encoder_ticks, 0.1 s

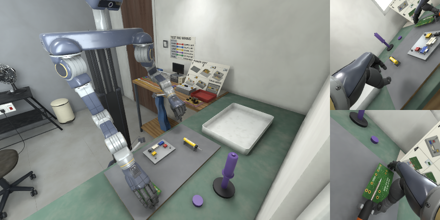R joints -27 20 37 82 -2 -60 -16, 563 -194 22, 3 0 -100, 100 7 3, 96, tips 15 -26 115, 21 120 115, 4 121 117, -12 121 113, -28 116 93. L joints -59 -43 44 125 14 -34 9, 401 200 116, 38 -1 -92, -87 34 -36, 15, tips 15 -26 124, 15 -68 126, 6 -44 74, -10 -40 66, -21 -39 59. Torso joints 653. Base. Camera 897 -364 631, -63 58 -52, 68 73 -2
1744,2276,2471,2976,2026,1368,1862,96,15,-26,115,21,120,115,4,121,117,-12,121,113,-28,116,93,1382,1564,2548,3474,2202,1661,2146,15,15,-26,124,15,-68,126,6,-44,74,-10,-40,66,-21,-39,59,653,0,0,2048

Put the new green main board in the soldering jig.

1745,2275,2471,2974,2027,1372,1861,96,15,-26,115,21,119,116,4,121,117,-12,121,113,-28,118,92,1382,1564,2548,3474,2202,1661,2146,15,15,-26,124,15,-67,126,6,-44,74,-10,-40,65,-21,-40,59,653,0,0,2048
